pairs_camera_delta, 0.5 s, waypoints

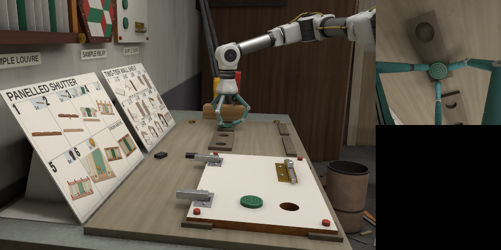R 150 20 1398, 0 97 23, 53 20 -83, 47, tips 0 -30 168, 26 15 167, -26 15 167. Base. Camera 360, 1 -97 -23

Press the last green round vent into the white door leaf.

position x=+0 y=+9 z=+2 grip=-1 thumb thumb_x=+0 thumb_y=+0 thumb_z=+0 index index_x=+0 index_y=+0 index_z=+0 middle middle_x=+0 middle_y=+0 middle_z=+0 | base forward=+0 left=+0 turn_left=+0.0
